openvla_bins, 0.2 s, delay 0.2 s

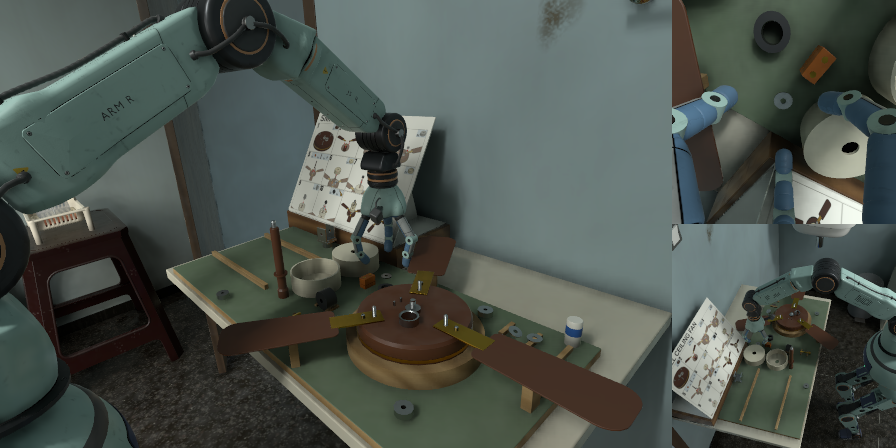R 103 62 872, 7 94 34, -71 -19 68, 76, tips 0 -53 147, 36 21 147, -37 21 147. Base. Camera 1198, -8 -93 -35

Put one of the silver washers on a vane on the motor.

128 128 128 128 128 128 75 128 134 128 123 125 128 133 125 128 128 128 128
